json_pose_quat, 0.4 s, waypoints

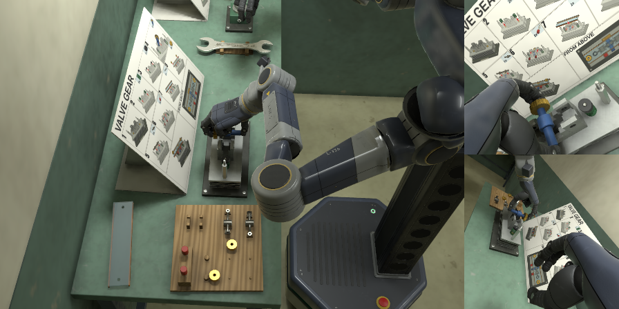R 431 -331 223, 12 27 -96, 37 88 29, 32, tips 15 24 124, 24 70 125, 6 70 125, -10 40 66, -21 39 59. L 475 4 126, -1 0 -100, -100 0 1, 66, tips 15 -6 125, 24 -87 126, 7 -87 125, -10 -43 56, -22 -42 51. Base. Camera 417 814 1217, 3 -56 -83, -100 -5 0
{"right": {"position": [0.431, -0.331, 0.223], "rotation": [0.031, 0.194, 0.970, 0.146], "gripper": 0.032, "thumb": [0.015, 0.024, 0.124], "index": [0.024, 0.070, 0.125], "middle": [0.006, 0.070, 0.125], "ring": [-0.010, 0.040, 0.066], "little": [-0.021, 0.039, 0.059]}, "left": {"position": [0.475, 0.004, 0.126], "rotation": [0.001, 0.707, -0.707, -0.002], "gripper": 0.066, "thumb": [0.015, -0.006, 0.125], "index": [0.024, -0.087, 0.126], "middle": [0.007, -0.087, 0.125], "ring": [-0.010, -0.043, 0.056], "little": [-0.022, -0.042, 0.051]}, "base": [0.000, 0.000, 0.000]}

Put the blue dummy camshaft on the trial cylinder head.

{"right": {"position": [0.431, -0.331, 0.224], "thumb": [0.015, 0.023, 0.125], "middle": [0.006, 0.069, 0.125], "little": [-0.020, 0.038, 0.060]}, "left": {"position": [0.477, 0.004, 0.120], "rotation": [0.001, 0.708, -0.706, -0.001], "gripper": 0.051, "thumb": [0.016, -0.023, 0.123], "index": [0.023, -0.079, 0.126], "middle": [0.007, -0.078, 0.124], "ring": [-0.010, -0.044, 0.055], "little": [-0.021, -0.041, 0.051]}}
